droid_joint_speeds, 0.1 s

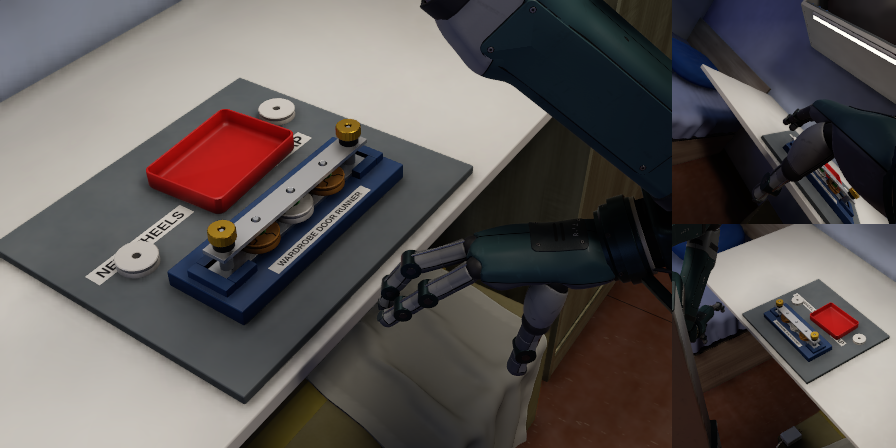R joints 33 97 133 -115 2, 307 -140 108, 41 -23 -88, 72 -51 47, 96, tips 15 -12 123, 24 105 124, 6 106 125. Torso joints 937. Base. Camera 600 249 639, -34 -68 -65, -88 47 -3

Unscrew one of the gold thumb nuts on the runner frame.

[0.06, -0.16, 0.10, 0.12, 0.04, 0.02, 0.000, 0.055, 0.005, -0.001, -0.075, 0.005, 0.000, -0.060, 0.000, 0.001, 0.000, 0.000, 0.00]
